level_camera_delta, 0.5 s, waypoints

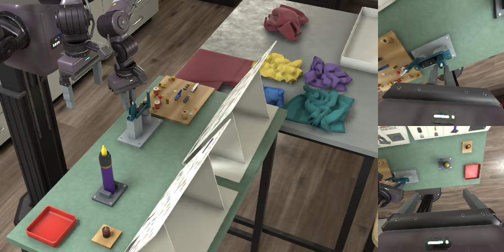R -269 720 1018, 0 100 0, -44 0 -90, 110. L -190 924 1235, 0 100 0, -81 0 -59, 14. Base. Camera 1047, 0 63 77, 100 0 0

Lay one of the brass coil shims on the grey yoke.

R500500500500500500500 L511429522500502501513 B500500500
